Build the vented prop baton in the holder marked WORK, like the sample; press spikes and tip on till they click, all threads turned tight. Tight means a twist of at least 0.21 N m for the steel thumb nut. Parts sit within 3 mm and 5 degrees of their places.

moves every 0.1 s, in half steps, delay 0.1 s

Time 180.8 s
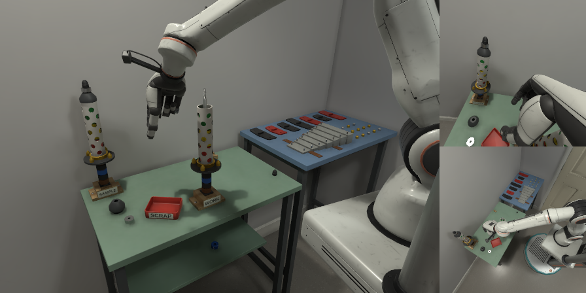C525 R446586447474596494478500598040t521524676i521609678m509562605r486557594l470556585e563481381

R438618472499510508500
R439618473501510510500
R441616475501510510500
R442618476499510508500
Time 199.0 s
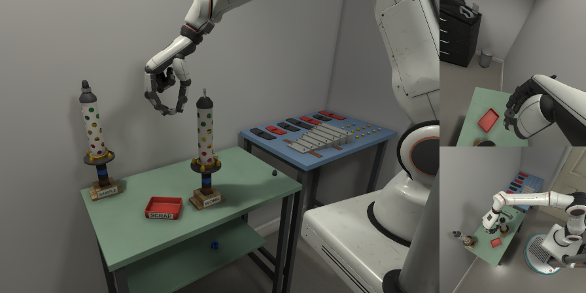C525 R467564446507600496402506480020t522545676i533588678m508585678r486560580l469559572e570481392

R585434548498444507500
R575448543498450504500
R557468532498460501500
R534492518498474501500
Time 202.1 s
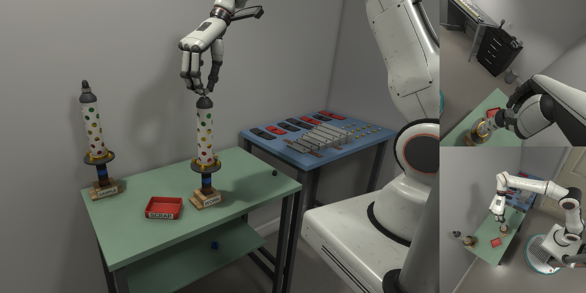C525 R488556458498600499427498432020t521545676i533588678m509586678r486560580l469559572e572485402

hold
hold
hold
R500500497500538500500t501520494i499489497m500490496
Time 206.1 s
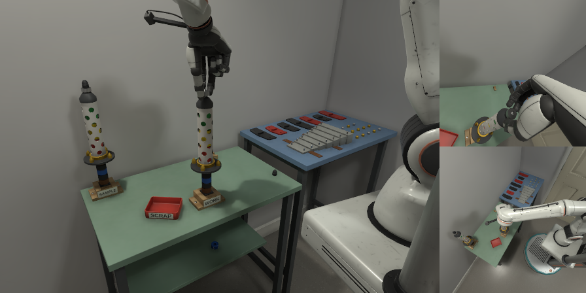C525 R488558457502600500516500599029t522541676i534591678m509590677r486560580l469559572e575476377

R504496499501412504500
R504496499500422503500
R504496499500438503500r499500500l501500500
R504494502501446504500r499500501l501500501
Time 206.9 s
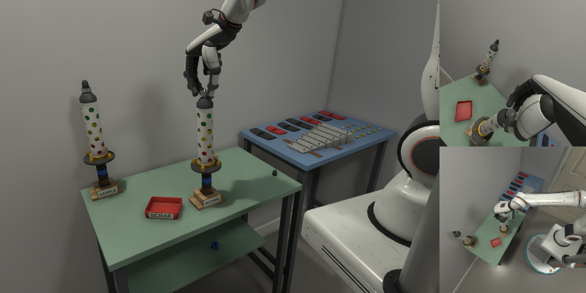C525 R488558457500600501426499567029t522541676i534591678m509590677r486560581l468559573e592472371

R504496502498454501500m500502501r500499502l501497504
R504496502498454501500i499501500r500495505l501499503
R501498502498452501500t499500500r500497509l501498507
R503498500498446501500m500501500r500500506l501499506
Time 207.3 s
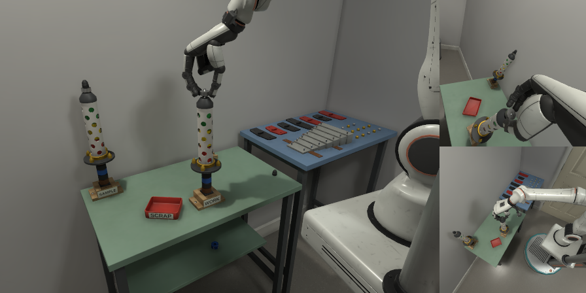C525 R488557458500600501407499538030t522541676i534592678m509592678r486557584l469557576e591472374

R501496502498442501500r500501505l501499506
R501496502497434503500r500500503
R503498503497426500500t500501500m500499500r500499504l501499503
R503498503497420500500t500505500i500496500m500495500
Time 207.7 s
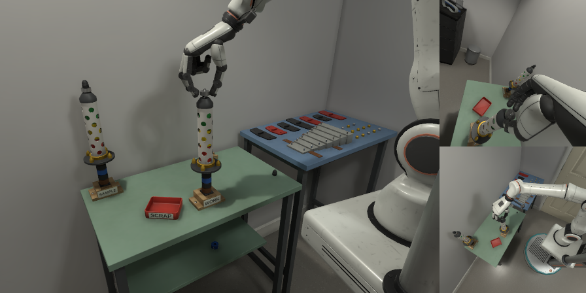C525 R488557458499600501400499492031t521540676i533592678m509592678r486557591l470556583e586474383

R501498502497414500500
R503498500496414498500t500499500i500496500m500495500
R503500500496414498500t500497500i500496500m500496500
R500500500496426498500t501512497i499495499m500495498r500500499l500501499
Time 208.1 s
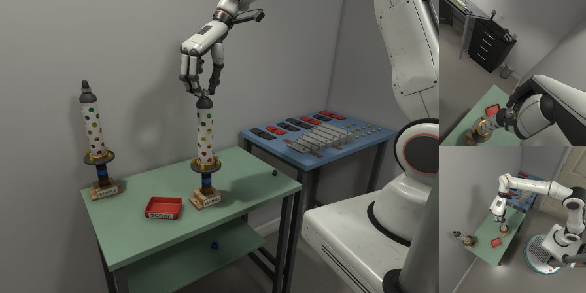C525 R488557458498600501425499434024t521542677i533589678m509587678r486557593l470555585e575482399

R502498499496486498500t502527492i498490496m499490495r500500496l500501497
R503498497497548497500t504539486i497484494m499485492l501500496
R507496496499580498500t503533488m499486493r500500496l501501496
R505496496501588502500r500500496l501501496
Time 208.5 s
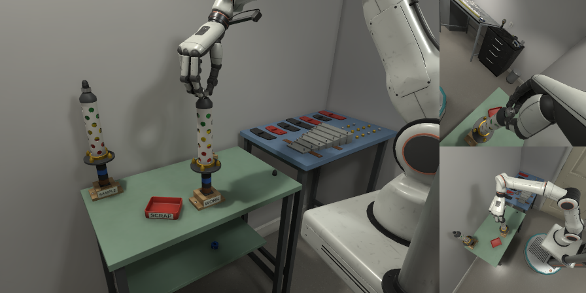C525 R488558458500600499423499436018t521547676i533588677m509584677r486557590l470556581e571486403

R503496497503590503500t504529489m499487494r500500496l501501496
R503496497503582503500t505528490i498485495m500487495r500501496l500501497
R503496497503576503500t505526491m500488495r500501496l500501497
R503496497504568502500t504525491i498486495m500489495r499501496l500501497
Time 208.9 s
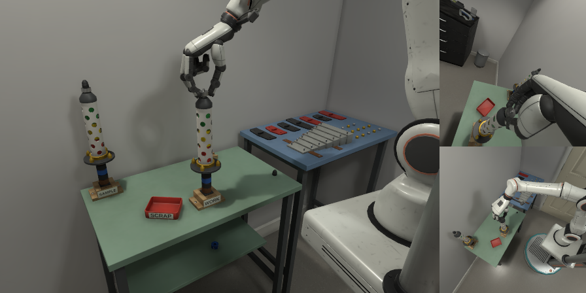C525 R488558458499600499400499495018t520547676i534588677m508584677r486557585l470557577e583476387

R502496496504560502500t504524492r499501496l500501497
R502496496504556502500t504523493i497487496m499490496l500501497
R500496497503552500500r500502498l500501498
R500496497503548500500t504522493r500502499
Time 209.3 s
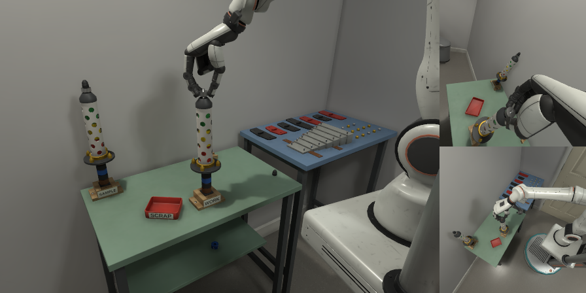C525 R488558458499600500408499539018t520547676i534588677m508584677r486558581l469559573e590473376

R502498499503546500500m500491496
R502498499503546500500t504521493i498487496r499502499
R500498497503546500500
R500498497502546499500t504520494i498488496
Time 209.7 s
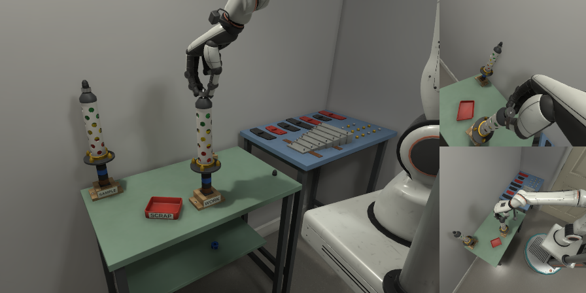C525 R488558457499600500427499568018t520547676i534588678m508584677r486560580l469559573e592472372

R502498499502548499500m500492497
R500498500502554499500
R500498500502558499500
R500498500502568499500
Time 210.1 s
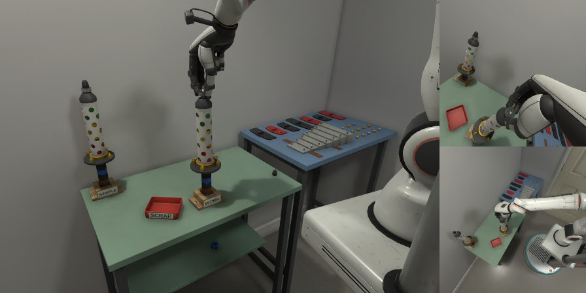C525 R488558457499600500457499590018t520547676i534588678m508584677r485561580l469559572e591472371

R500498500502582499500
R498498501502590499500
R498498501503592497500
R500498500503592497500
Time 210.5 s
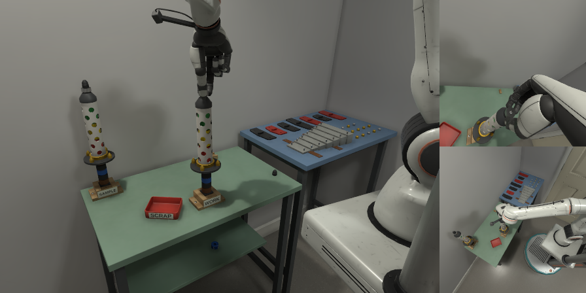C525 R488558457499600501517499598018t520547676i534588678m508584677r485561580l469559572e581474375

R500498500500590497500
R500498500499588498500t505518494m500493497
R500498503499582498500t502509498i499494499m500496499
R501498502499576498500t499500500i500501500m500501500
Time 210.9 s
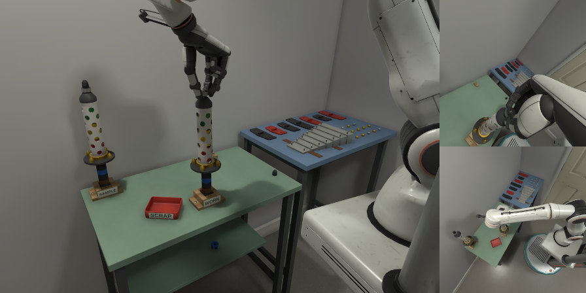C525 R488558457500600501574499567018t521547676i534588678m508584677r485561579l469559572e561483383

R503498500499570498500t500499500
R502500499500548500500t500499500i500502500m500502500
Rt501498500i500502500m500501500
Rt500497500i500503500m500503500
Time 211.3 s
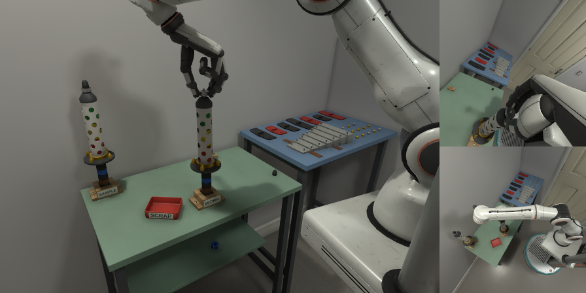C525 R488558457501600501595499531023t520545676i535590678m508587678r485561579l469559572e549493392

Rt500497500i500503500
Rm500503499
Ri500500499
Ri500498500r501500500l499500500
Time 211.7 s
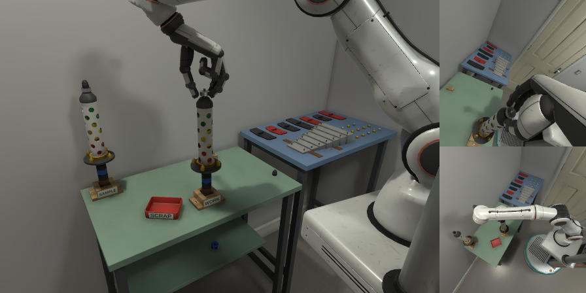C525 R488558457501600501595499531029t520542676i535593678m508590677r485561579l469559572e548494392

R504496499500480500500
R504496499500452500500m500499500
R505494496500436500500
R502494496500424500500r499500500l501500500
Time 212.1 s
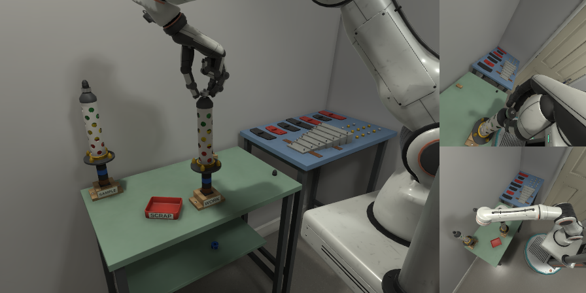C525 R488558458502600501586498552028t520542676i535591678m508591677r486561580l468559572e552490389

R502496496500418500500m500499500
R503496497501414502500
R505496496500410503500
R505496496500408503500
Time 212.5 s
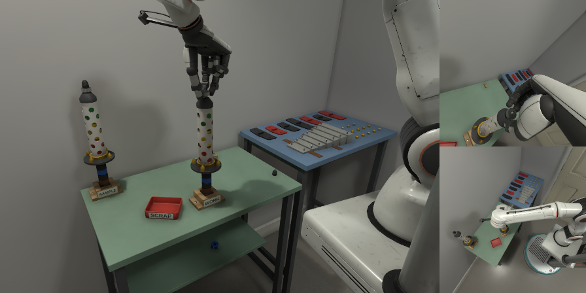C525 R488558457502600501540499592028t520542676i535591678m508590677r486561580l468559572e568479380

R504496499500408503500
R504496499500408503500
R504496499501418504500m500501500r500499502l501499502
R504496499501432504500t501499500i499501500m500502501r500498506l500500504
